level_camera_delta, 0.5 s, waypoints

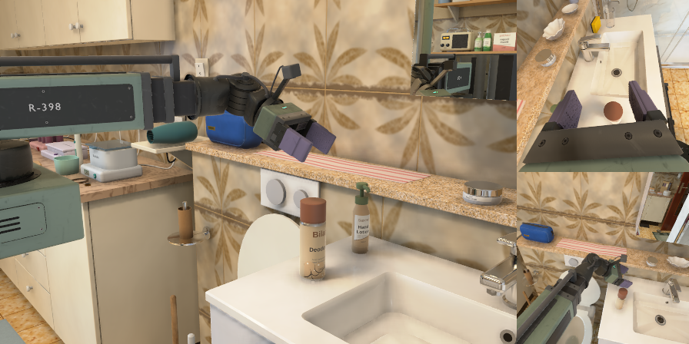R 98 152 847, 72 46 -52, -58 0 -81, 76. Base. Camera 1287, 0 23 97, 100 1 0

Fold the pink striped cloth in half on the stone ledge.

R605536637510444525500
